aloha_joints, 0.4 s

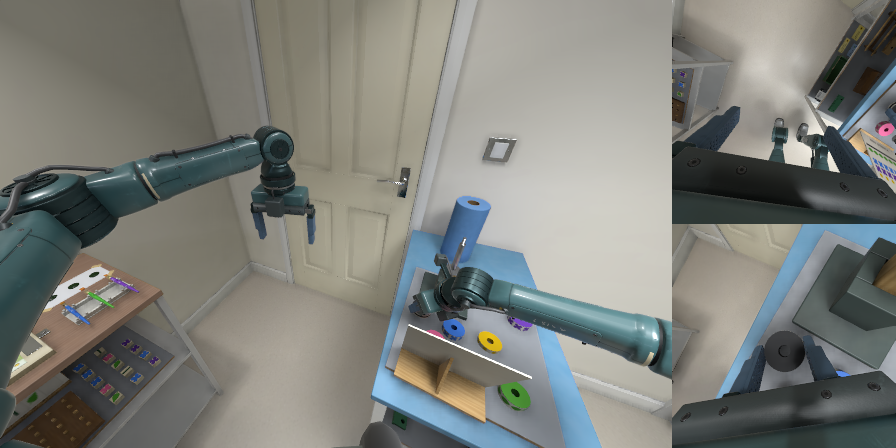R joints 70 43 -92 98 -126 54 41, 537 -153 53, 43 19 -88, 41 -91 0, 49. L joints 96 38 -87 84 94 -97 47, 524 201 256, 0 0 -100, 0 -100 0, 110. Torso joints 315. Base. Camera 117 15 569, 83 14 -55, 16 -99 0
[1.673, 0.661, -1.510, 1.471, 1.640, -1.702, 0.817, 1.00, 1.217, 0.755, -1.612, 1.713, -2.203, 0.935, 0.718, 0.45, 0.315, 0.000, 0.000, 0.000]

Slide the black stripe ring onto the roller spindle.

[1.673, 0.661, -1.510, 1.471, 1.639, -1.702, 0.817, 1.00, 1.383, 0.855, -1.534, 1.731, -1.815, 1.004, 0.212, 0.42, 0.315, 0.000, 0.000, 0.000]
